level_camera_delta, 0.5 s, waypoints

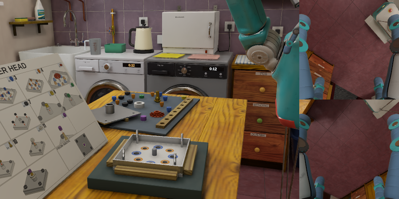R 379 88 700, 0 100 1, 94 0 -33, 126, tips 0 -73 123, 72 0 123, 0 72 123, -72 0 123. L 700 64 451, 0 100 1, -94 0 33, 126, tips 0 73 123, 73 0 123, 0 -73 123, -73 0 123. Base. Camera 383, 0 27 96, 100 1 0

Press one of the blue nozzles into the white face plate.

R500499504499500500500 L498498504499500500500 B524501491
